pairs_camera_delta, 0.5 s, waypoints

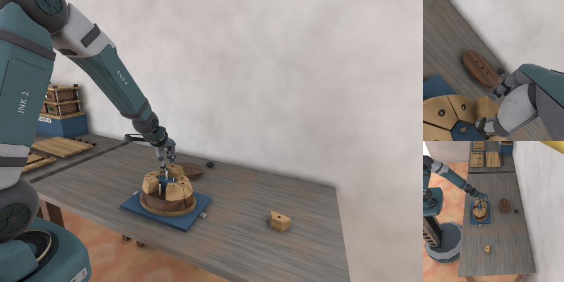R -163 93 835, 6 93 36, 33 -36 87, 22, tips 16 19 124, 16 68 125, 7 45 63. Base. Camera 514, 3 -94 -34

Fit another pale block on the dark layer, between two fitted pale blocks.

position x=+0 y=+12 z=+3 grip=-15 thumb thumb_x=+2 thumb_y=+17 thumb_z=-3 index index_x=+2 index_y=-16 index_z=-4 middle middle_x=+0 middle_y=+0 middle_z=+0 | base forward=+0 left=+0 turn_left=+0.0
